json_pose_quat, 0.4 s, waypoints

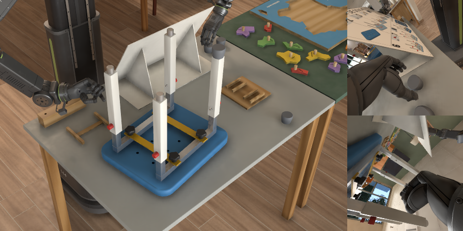R 412 -230 179, 99 14 -3, -12 96 26, 0, tips 18 37 67, 15 40 105, 5 37 63, -8 34 56, -18 33 50. L 265 424 61, 0 0 -100, -17 98 0, 66, tips 13 0 105, 18 -78 105, 4 -78 105, -11 -78 102, -23 -80 90. Base. Camera 1479 -907 1203, -55 51 -66, 68 74 1
{"right": {"position": [0.412, -0.230, 0.179], "rotation": [0.684, 0.047, 0.714, 0.140], "gripper": 0.000, "thumb": [0.018, 0.037, 0.067], "index": [0.015, 0.040, 0.105], "middle": [0.005, 0.037, 0.063], "ring": [-0.008, 0.034, 0.056], "little": [-0.018, 0.033, 0.050]}, "left": {"position": [0.265, 0.424, 0.061], "rotation": [0.002, -0.088, 0.996, -0.001], "gripper": 0.066, "thumb": [0.013, 0.000, 0.105], "index": [0.018, -0.078, 0.105], "middle": [0.004, -0.078, 0.105], "ring": [-0.011, -0.078, 0.102], "little": [-0.023, -0.080, 0.090]}, "base": [0.000, 0.000, 0.000]}

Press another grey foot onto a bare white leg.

{"right": {"position": [0.413, -0.229, 0.179], "rotation": [0.683, 0.047, 0.715, 0.140], "thumb": [0.017, 0.037, 0.068], "middle": [0.005, 0.036, 0.063], "ring": [-0.008, 0.033, 0.056]}, "left": {"position": [0.264, 0.424, 0.037], "rotation": [0.000, -0.083, 0.997, 0.001], "gripper": 0.053, "thumb": [0.013, -0.005, 0.105], "index": [0.018, -0.070, 0.105], "middle": [0.004, -0.070, 0.105], "ring": [-0.011, -0.070, 0.102], "little": [-0.023, -0.074, 0.091]}}
